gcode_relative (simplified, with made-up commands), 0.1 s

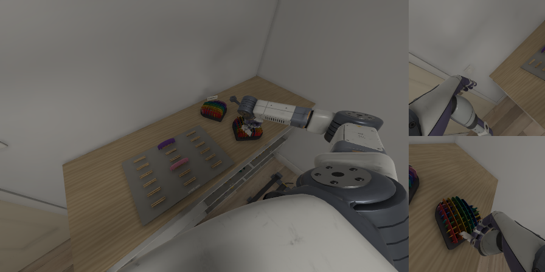R 486 -490 121, 1 8 -100, 16 -98 -8, 0, tips 16 40 124, 21 52 122, 5 52 123, -10 41 67, -21 38 63. L 357 513 489, 0 0 -100, -100 0 0, 96, tips 15 12 123, 21 -106 124, 4 -106 125, -13 -107 122, -28 -104 102. Base. Head -26 50. Camera 118 -34 687, 57 -28 -77, -44 -90 0

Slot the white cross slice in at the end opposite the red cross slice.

T1 G91 G1 X3.4 Y-26.5 Z2.6 A0.6 B0.0 C-5.6 S0.0
